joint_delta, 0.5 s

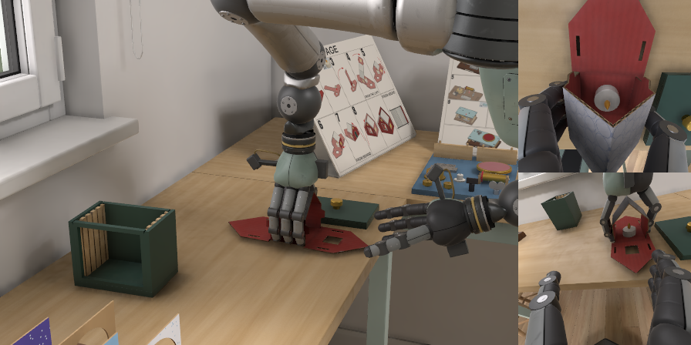R joints -36 21 -47 128 28 -13 86, 336 0 49, 85 40 -35, 38 -92 -13, 126, tips 0 -76 145, 23 74 147, 0 74 147, -23 74 147. L joints 94 5 -120 87 -60 5 -83, 509 1 25, 1 -1 -100, 26 -96 1, 76, tips 0 49 145, 23 -45 147, 0 -45 147, -23 -44 147. Torso joints 725. Base. Camera -248 1003 550, 61 -72 -32, -77 -64 -1

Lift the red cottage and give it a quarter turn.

Rt500500500i500500500m500500500r500499500 L542531545551452517589486t500478498i500513499m500515499r500515499 B500500500
